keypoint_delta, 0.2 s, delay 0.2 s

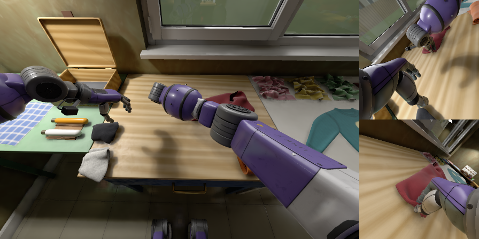R 26 495 423, 8 100 3, 92 -8 38, 0, tips 14 38 125, 19 52 126, 2 50 127, -13 47 122. L -240 371 308, 0 100 0, -67 0 -74, 60, tips 15 -9 124, 21 -85 126, 4 -84 126, -13 -85 122. Base. Head 0 53. Camera 1293, 0 79 61, 100 0 0

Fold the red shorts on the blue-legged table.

R502478499500500500500500501t503525490i500486494m503490495r500501500 L500500500503500504497500497t500500500i500500500m500500500r500500500 B500500500
